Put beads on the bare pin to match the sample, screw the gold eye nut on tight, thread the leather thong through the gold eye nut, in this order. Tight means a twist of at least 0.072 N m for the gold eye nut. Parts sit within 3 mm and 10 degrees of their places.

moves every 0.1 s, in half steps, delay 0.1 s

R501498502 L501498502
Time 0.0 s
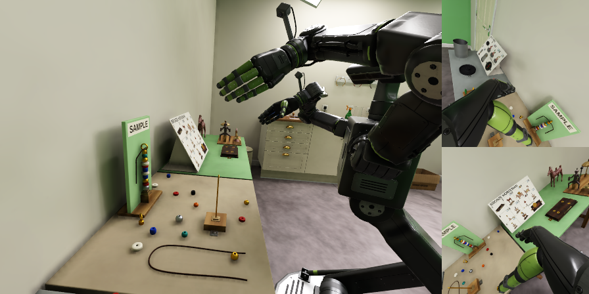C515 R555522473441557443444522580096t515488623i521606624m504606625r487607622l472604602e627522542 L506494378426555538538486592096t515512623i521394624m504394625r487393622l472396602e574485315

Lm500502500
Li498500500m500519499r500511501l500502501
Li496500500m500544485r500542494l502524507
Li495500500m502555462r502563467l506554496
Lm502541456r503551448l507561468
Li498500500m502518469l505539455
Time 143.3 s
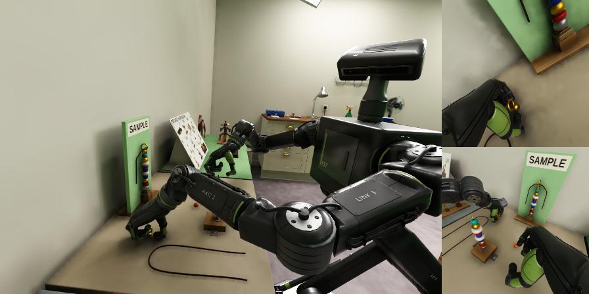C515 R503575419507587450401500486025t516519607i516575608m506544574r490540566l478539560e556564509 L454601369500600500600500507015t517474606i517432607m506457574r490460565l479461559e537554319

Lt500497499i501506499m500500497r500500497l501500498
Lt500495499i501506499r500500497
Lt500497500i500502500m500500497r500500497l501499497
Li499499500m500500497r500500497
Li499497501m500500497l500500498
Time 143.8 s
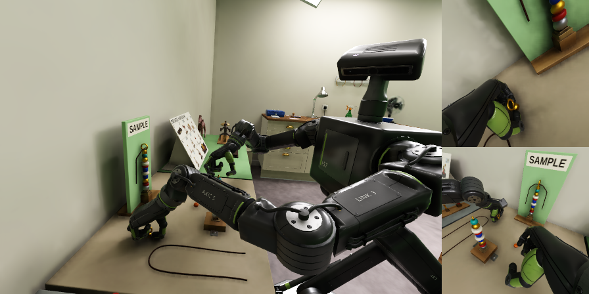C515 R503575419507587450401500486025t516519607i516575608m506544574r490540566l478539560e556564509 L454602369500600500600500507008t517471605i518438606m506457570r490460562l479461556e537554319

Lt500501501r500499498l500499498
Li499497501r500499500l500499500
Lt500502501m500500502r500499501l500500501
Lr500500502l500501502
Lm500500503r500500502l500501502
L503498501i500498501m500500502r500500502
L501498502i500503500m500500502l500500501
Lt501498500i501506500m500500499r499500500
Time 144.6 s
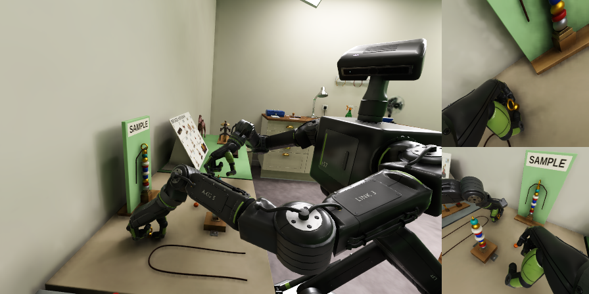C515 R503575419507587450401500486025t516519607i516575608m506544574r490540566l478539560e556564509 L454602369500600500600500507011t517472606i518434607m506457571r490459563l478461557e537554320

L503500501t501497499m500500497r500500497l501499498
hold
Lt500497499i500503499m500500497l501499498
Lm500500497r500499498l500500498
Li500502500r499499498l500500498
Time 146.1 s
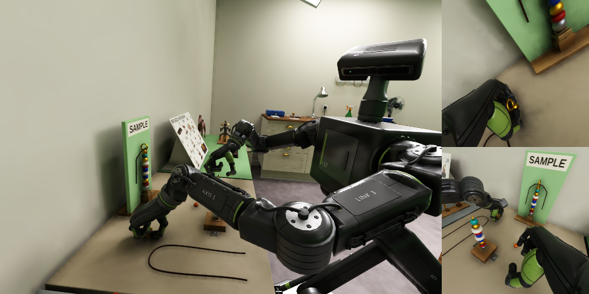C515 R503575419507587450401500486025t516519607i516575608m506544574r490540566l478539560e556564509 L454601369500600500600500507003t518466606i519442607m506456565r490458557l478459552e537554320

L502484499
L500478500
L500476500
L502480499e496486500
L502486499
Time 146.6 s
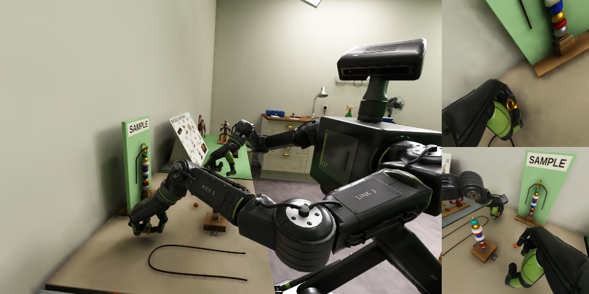C515 R503575419507587450401500486025t516519607i516575608m506544574r490540566l478539560e556564509 L454598369500600500600500507003t518466606i519442607m506456565r490458557l478459552e537552320

hold
hold
L504488500
L507474501
L518454504
L534440509501502502500
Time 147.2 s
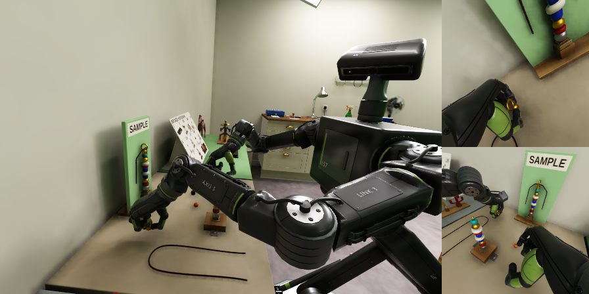C515 R503575419507587450401500486025t516519607i516575608m506544574r490540566l478539560e556564509 L455594369500600500600500507003t518466606i519442607m506456565r490458557l478459552e536550319

L556430515
L570424519499502503500e505472475
L576422523499504503500e504468478
L576424523498504501500e501468486
L576424523498502501500e500466491
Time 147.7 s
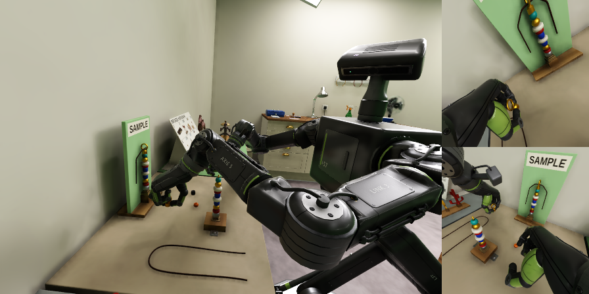C515 R503575419507587450401500486025t516519607i516575608m506544574r490540566l478539560e556563509 L469577374497600500600503505003t518466606i519442607m506456565r490458557l478459552e538544312

L577424524498502501500e499464494
L579430523498504501500
L579438523
L578458522500502500500
L573480522501502502500
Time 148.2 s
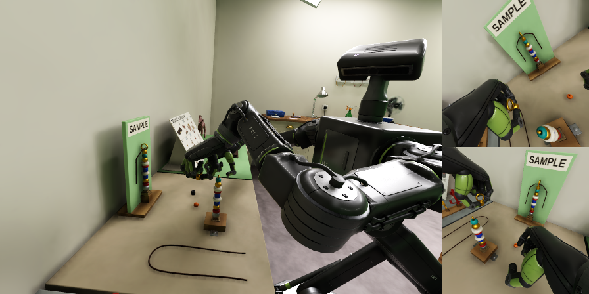C515 R503575419507587450401500486025t516519607i516575608m506544574r490540566l478539560e556564509 L489558380495600498600505502003t518466606i519442607m506456565r490458557l478459552e537535311

L554494516e497486506
L535500510500502500500e499484503
L518500504e500492500
L507500501499500498500e500496500
hold
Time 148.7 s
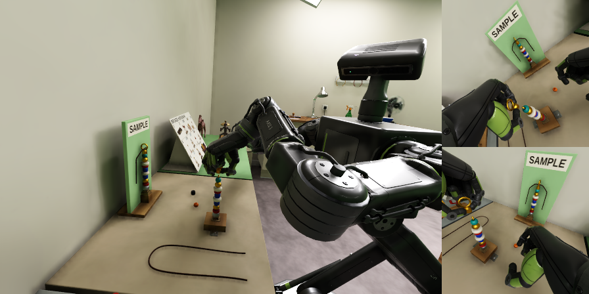C515 R503575419507587450401500486025t516519607i516575608m506544574r490540566l478539560e556563509 L501556384494600498600506501003t518466606i519442607m506456565r490458557l478459552e537532312

hold
hold
hold
hold
R494504497496500500500
R483510493488500499500
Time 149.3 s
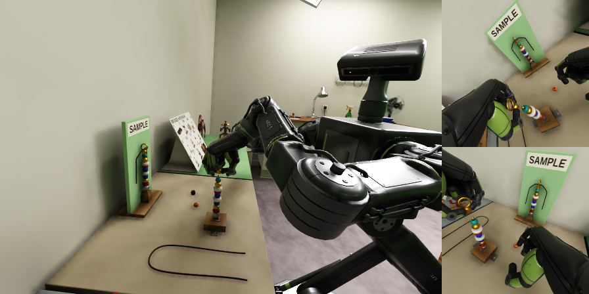C515 R503575419507587450401500486025t516519607i516575608m506544574r490540566l478539560e556564509 L501556384495600498600505501003t518466606i519442607m506456565r490458557l478459552e537532312

R469518489478500496500
R458524486470500496500
R452530483466500496500
R454528482467500498500
R466520487474502498500
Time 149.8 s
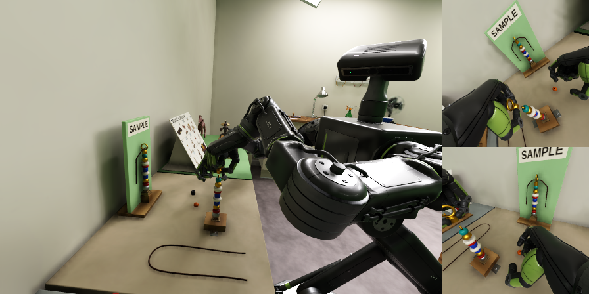C515 R494580415510574434401500486025t516519607i516575608m506544574r490540566l478539560e559570507 L501556384495600498600505501003t518466606i519442607m506456565r490458557l478459552e537532312

R477512492483502498500 L504498498
R491506496493500499500
hold
hold
hold
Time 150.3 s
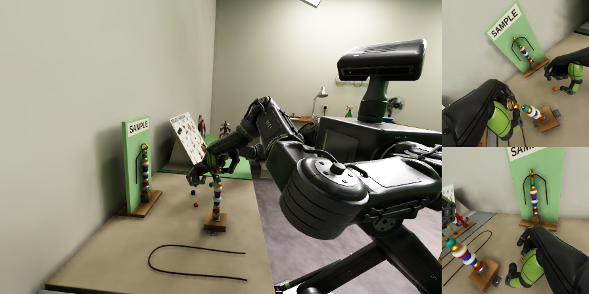C515 R489584413511564424401500486025t516519607i516575608m506544574r490540566l478539560e560575505 L501556384495600498600505501003t518466606i519442607m506456565r490458557l478459552e537532312

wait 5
L502500504
L503502510e498490508
Re501498502 L501504511e497484504
L502504508e499486503
L502502504e500492500
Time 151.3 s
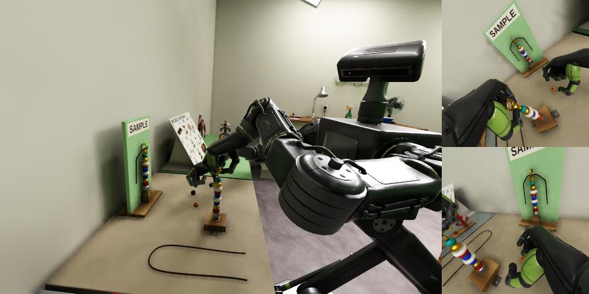C515 R489584413511564424401500486025t516519607i516575608m506544574r490540566l478539560e560575505 L501557386495600498600505501003t518466606i519442607m506456565r490458557l478459552e537530313

hold
hold
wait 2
L501498497
L501500497
L501504497
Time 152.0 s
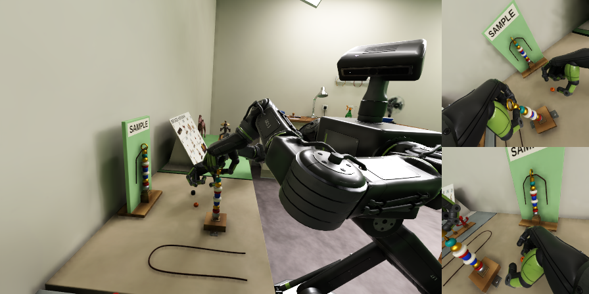C515 R489584413511564424401500486025t516519607i516575608m506544574r490540566l478539560e560574505 L501558387495600498600505501003t518466606i519442607m506456565r490458557l478459552e537529313

L502506499
L502504499
L502504499
hold
hold
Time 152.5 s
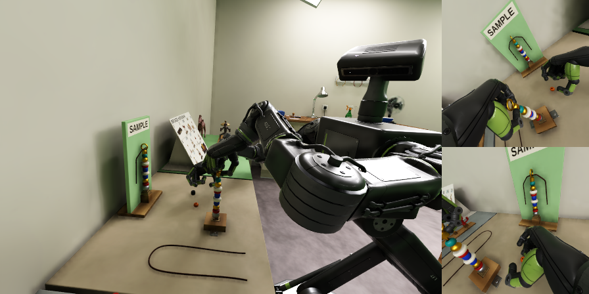C515 R489584413511564424401500486025t516519607i516575608m506544574r490540566l478539560e560574505 L501560386495600498600505501003t518466606i519442607m506456565r490458557l478459552e537530313

hold
L504500498
hold
L504502498t499499500i500505498
L502504499
hold
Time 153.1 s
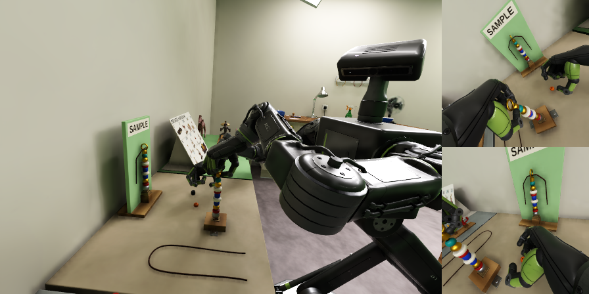C515 R489584413511564424401500486025t516519607i516575608m506544574r490540566l478539560e560574505 L501560386495600498600505501003t518467606i519442607m506456565r490458557l478459552e537530313

L502500499500506500500
L502500499500530500500
L503500496500556500500
L503500496500568500500
L501500497501570502500
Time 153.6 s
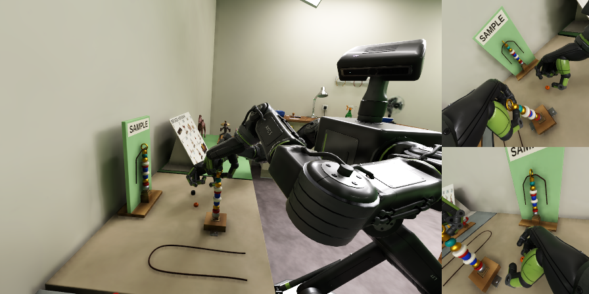C515 R489584413511564424401500486025t516519607i516575608m506544574r490540566l478539560e560574505 L501561387495600499598505480003t518467606i518442607m506456565r490458557l478459552e539532308

L502500499501570502500
L502500499500572500500e522512465
L502500499500572500500
L499500498502566499500
L500500500502542499500
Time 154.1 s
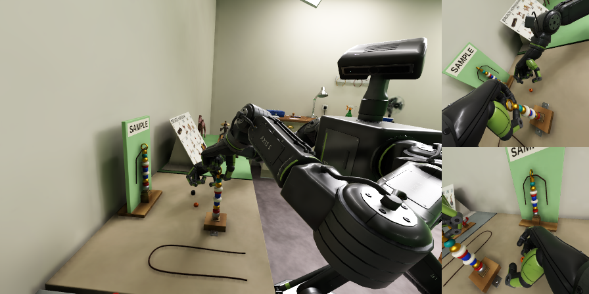C515 R489583413510564424401500486025t516519607i516575608m506544574r490540566l478539560e560574505 L501561387495600502566505425003t518467606i518442607m506456565r490458557l478459552e545536299

hold
hold
hold
L504498498i501502499
L502496499t501500500i500501500
L502490499t500503501i500498500
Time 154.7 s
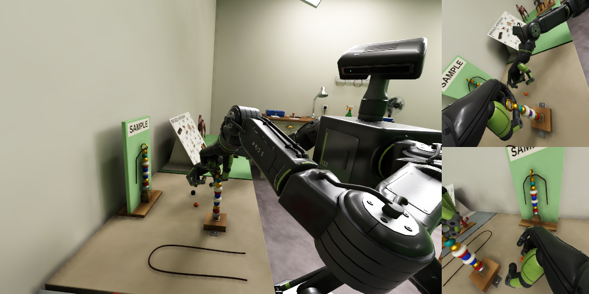C515 R489584413511564424401500486025t516519607i516575608m506544574r490540566l478539560e560574505 L501561387496600504551506414003t518467606i518442607m506456565r490458557l478459552e545537299

L502484499t500505501i499496500
L502472499t498511499i498488499m500500502r500500502l500501502
L502464499t499508499m500501505r500500503l501502503
L503462501t499504499i499493500m500501507r500500504l501502503
L502466499498496501500t501495500i501504501m500500507r500502507l501501506
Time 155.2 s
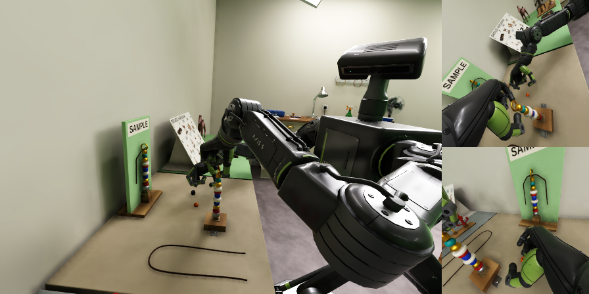C515 R489584413511564424401500486025t516519607i516575608m506544574r490540566l478539560e560574505 L501556387496600504551506414018t517477606i517431607m506456567r490458559l478460554e544535299

L499476498494474497500t501490500i501507501
L499486498490450490500t500498500i500501500l500500503
L502494499489438488500t500497499i500502499m500500498r500500499l500500499
L502496499488436486500t500501500i500504500m500500501r500500501l500500501
L502498499490436485500t500498500r500500501l500500501e485460535
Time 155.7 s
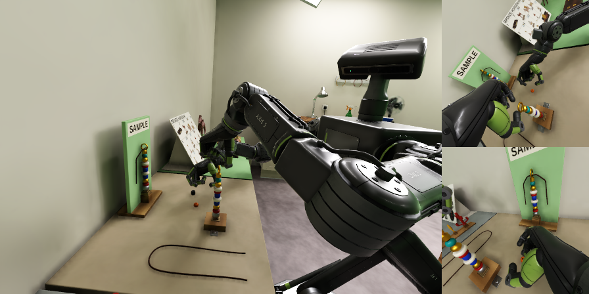C515 R489584413511564424401500486025t516519607i516575608m506544574r490540566l478539560e560574505 L501551386502600497574497433011t517472606i517434608m506456573r490460566l479461559e542528303

L502498499491434484500t500497500r500500501
L504498498495436482500t501500500
L504498498498436483500t501498499i501503498m500500498r500500498l500500498
L503502496498436483500t500501500i500501499m500500499r500500499l501500500
L504506498500440484500t500498499i501503499m500500499r500500499l500500499e493478529
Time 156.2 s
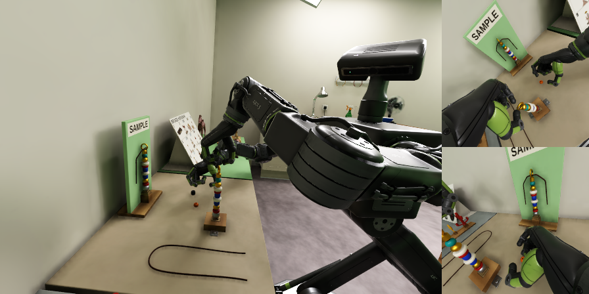C515 R489584413511564424401500486025t516519607i516575608m506544574r490540566l478539560e560574505 L502551386520598498597480487006t518469606i518439608m506456574r490460566l479461559e538520313

L502506499501462490500t499500500i500500501m500500501r500500501l500500501
Lt500497499i500502499m500500499r500500499l500500499
Lt500499501i499498501m500500501r500500501l500500501
hold
hold
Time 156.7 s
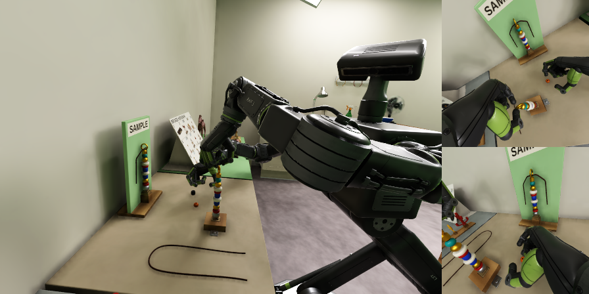C515 R489584413511564424401500486025t516519607i516575608m506544574r490540566l478539560e560574505 L502552386527596504595473515003t518467606i518440607m506457573r490460565l478461559e537517317

hold
hold
L505514502
L506528503t500495500i501505500
L504528503
L500514500i501505500
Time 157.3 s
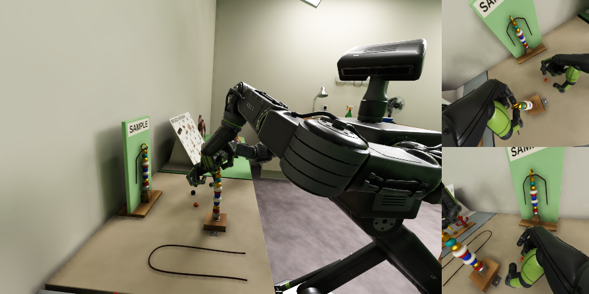C515 R489584413511564424401500486025t516519607i516575608m506544574r490540566l478539560e560574505 L503556387527596504595473514001t518465607i518441608m506456574r490460566l478461560e536519317

L502506499500504500500i501505500
L504502498499508498500i500505500
L504500498500508500500t500501500i500504500
L502500499500516500500t500499498i500502499m500500499r500500499l501500499
L500500500500552500500t501494495i501505496m500500497r500500497l501500497
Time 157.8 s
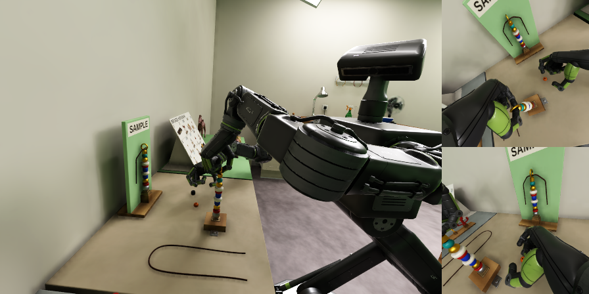C515 R489584413511564424401500486025t516519607i516575608m506544574r490540566l478539560e560574505 L503557387527596503596473509000t518464607i519448608m506457574r490460566l478461560e536520316

L498498501500588500500t501490493i502507494e506514478
L496498502500606500500t501490494i501507495m500500497r500500497l501500497
L497496504500612500500t501488494i502509495m500500497r500500497l501500497
L499496503500612500500m500500497r500500497
L502498504501612502500t501489494m500500497r500500497l500500498
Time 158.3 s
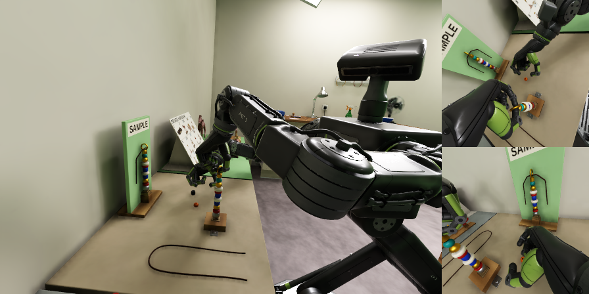C515 R489584413511564424401500486025t516519607i516575608m506544574r490540566l478539560e560574505 L501557387521596481570472435000t518463606i520448607m506456569r490460562l479461555e537524313

L502498504501612502500m500500497r500500497l500500498
L504500503500612500500t501489494i501508496m500500497l500500498
L506500503500612500500m500500497r500499498l500499498e485504540
L508500502500612500500m500500497
L509500500498612501500t501488494i501508496m500499498r499499499
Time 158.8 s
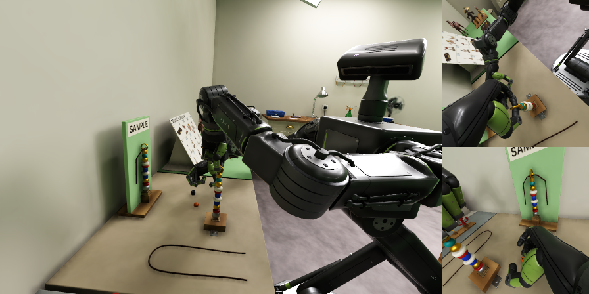C515 R489583413511564424401500486025t516519607i516575608m506544574r490540566l478539560e560574505 L501557388495596473480473406000t518461606i521451606m507456565r491460558l479460552e534529319

L508502498500612500500i501509495r499499499l500499499e489492547
L508502498500612500500m500499499e494458540
L507502496498614501500r500499499l500499499e499434537
L506502494498614501500r500499499e506426533
L503502494500602500500l500499500e508430532
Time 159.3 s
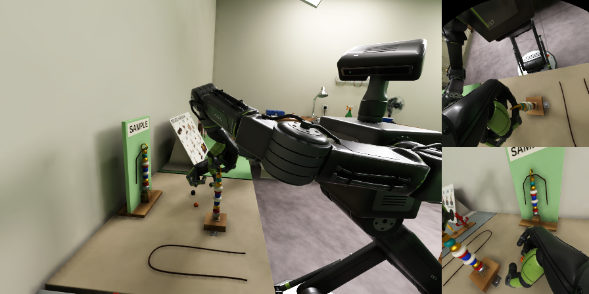C515 R489584413511564424401500486025t516519607i516575608m506544574r490540566l478539560e560574505 L502557389474596491409473469000t517462606i520451606m507455562r490458557l478459551e532521330

L502502495500558500500t501492495i501504497m500500502r500500501l500500501
R501498497 L499498494498508501500t500500499i499495500m500501507r500501503l501502506e503482505
L497488495498474501500t500505501i498489501m500500507r500502508l501502505e504488498
L498476496498454501500t500506502i498489502m500501509r500501505l501502506e505486493
L499472498500426500500t500505500l500501504e507486480
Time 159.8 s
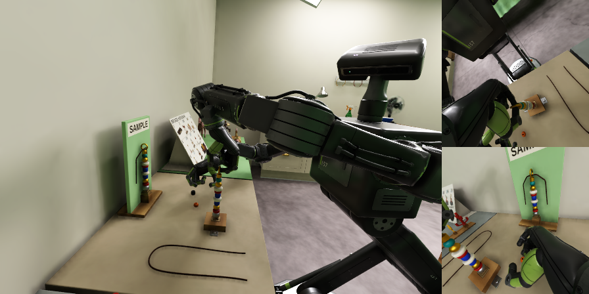C515 R489584413511564424401500486025t516519607i516575608m506544574r490540566l478539560e560574505 L501555388473596497404473490000t517464606i519444607m507456569r490460562l479460556e534511333

L496474497501402502500r500500502e511482467
L497482495501390502500t500501499r500500502e515482456
L498488496501386502500r500500502e518480449
L500494496500386500500r500500502e522476449
L500498496500388500500
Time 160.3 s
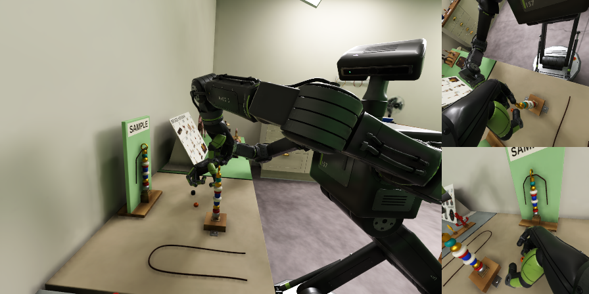C515 R489583413511564424401500486025t516519607i516575608m506544574r490540566l478539560e560574505 L501551387486596476451472418004t517467606i518439608m507457574r490460565l478461559e537506324

L500498496501386502500e530466459
L502498495501386502500
L502500495503386501500e537446480
L503500496503386501500
L503500496500386500500
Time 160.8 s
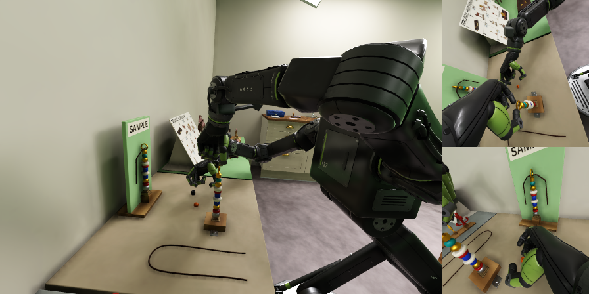C515 R489584413511564424401500486025t516519607i516575608m506544574r490540566l478539560e560574505 L501551386513596476547472416004t517467606i518439608m507457574r490460566l478461559e546496315

L505500497500388500500e535434531
L505498497500386500500
L505496497501394502500e531440554
L502496499501430502500
hold
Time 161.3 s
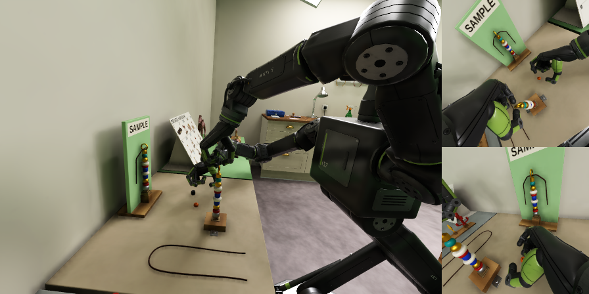C515 R489584413511564424401500486025t516519607i516575608m506544574r490540566l478539560e560574505 L502551387527596498596473492004t517467606i518439608m507457574r490460566l478461559e555479323

L501500497
hold
L504502498500500500500
L504516500
L503530501t500495500i501505500
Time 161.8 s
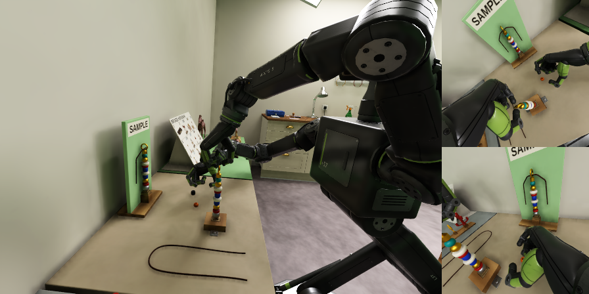C515 R489584413511564424401500486025t516519607i516575608m506544574r490540566l478539560e560574505 L502552387527596499596473497004t517467606i518439608m507457574r490460566l478461559e555477325

L500528500
L501516497i501505500
L504504498500504500500i500505500
L504500498500508500500i500504500
L502500499500510500500t500499500i500503500
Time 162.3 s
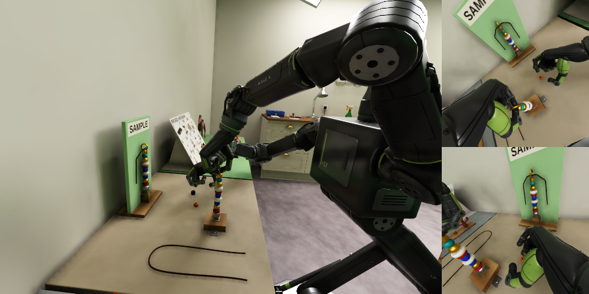C515 R489584413511564424401500486025t516519607i516575608m506544574r490540566l478539560e560574505 L502557387527596499596473495000t517462606i519446608m507457574r490460566l478461559e554479325

L502500499500516500500t500499498i500502498r500500499
L500500500500552500500t501495496i501505497m500500497r500500497l501499498e487526473
L499500503500592500500t502491494i502508495
L498498501500610500500t501491494m500500497r500500497l501499497e468566454
L498498501500614500500t501489494i502509495m500500497r500500497
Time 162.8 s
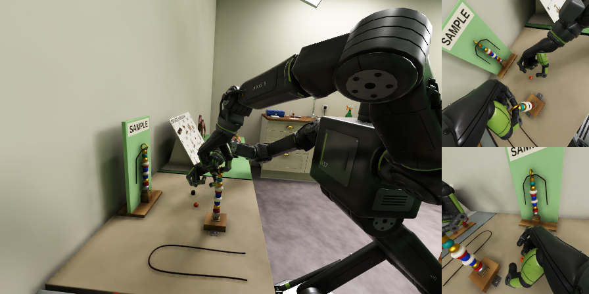C515 R489584413511564424401500486025t516519607i516575608m506544574r490540566l478539560e560574505 L502557387524596486583472451000t518463606i519448607m507457571r490460563l479460557e551485320

L500498504500618500500m500500497l500500498e465568482
L503498505500620500500m500500497r500500497l500500498
L505498504500620500500t501488493m500500497l500500498e464558517
L504498503500622500500
L505498502500620500500m500500497r500499497l500499498e470540541
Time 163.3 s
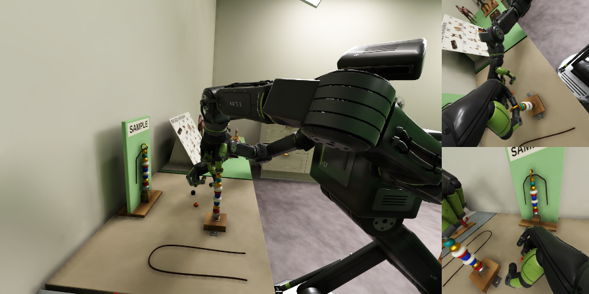C515 R489584413511564424401500486025t516519607i516575608m506544574r490540566l478539560e560574505 L501557388499596472495472404000t518463607i519449607m507456567r490460560l479460554e541503317

L507498501500620500500
L509498500500622500500e478524553
L508498498500620500500m500499498r500499499l500499498e483516552
L508498498500620500500e488508550
L507498496500618500500t500490494i501507496e492504543
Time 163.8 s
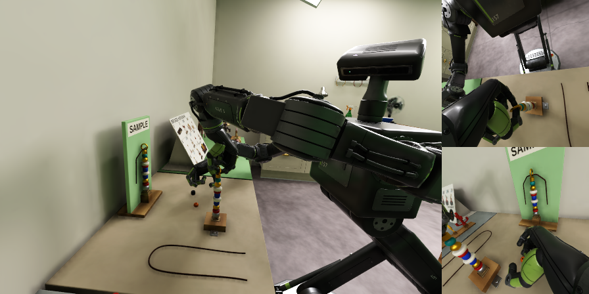C515 R489584413511564424401500486025t516519607i516575608m506544574r490540566l478539560e560574505 L501557388475596489412472461000t518463607i519449607m507456564r490459557l478459551e535511328

L503496496499576498500t500496498i500503499m500500501l500500501
L501494497499518498500t500501500i500499500m500501501r500501500
L499486498500478500500t500503500i500497500l500501501
L499476498501458502500t500506501i499495500
L497472499499434503500t500506500i499492500m500501504r500500503l500500501e508482485
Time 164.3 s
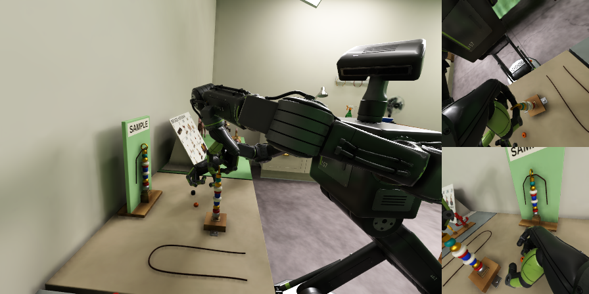C515 R489584413511564424401500486025t516519607i516575608m506544574r490540566l478539560e560574505 L501556389473596498404473492000t518465607i519447607m507456564r490459557l478459552e534511334

L496474497500410500500t500501500m500500506r500501504l500500503e511478474
L496482497500396500500i500496500m499500506l501501503e513482461
L498490496501392502500i500498501m499500506r500500505e515484453
L500494496501394502500l501502504e521480450
L500496496500394500500r499499503
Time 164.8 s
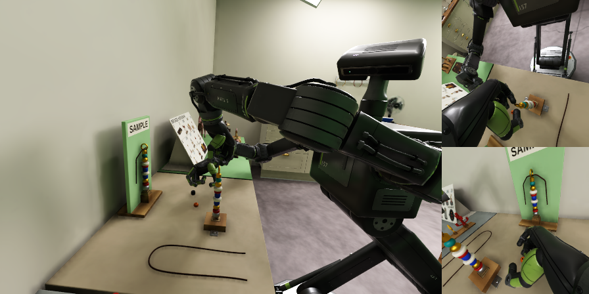C515 R489584413511564424401500486025t516519607i516575608m506544574r490540566l478539560e560574505 L500551388484596477444472422004t518467607i518439608m506457572r491460562l479460555e537506326

L500496496500394500500m500499502r499500502e527470458
L503498496501392502500r500500502l500500502
L503498496501392502500e535454472
L503502496503392501500r500500501
L502500495503392501500e536442499
